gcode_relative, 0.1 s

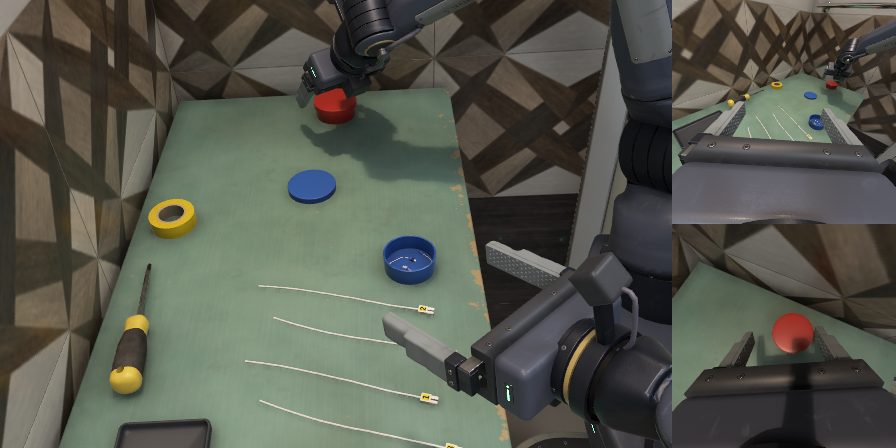R 522 -398 908, 36 -54 -76, -83 -56 0, 88. L 353 164 1052, 70 -69 -18, -70 -71 -2, 110. Camera 375 583 1493, 12 -75 -66, -99 -9 -8

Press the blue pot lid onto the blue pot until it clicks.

T1 G91 G1 X2.1 Y20.8 Z0.7 A1.0 B0.9 C2.7 S87.6
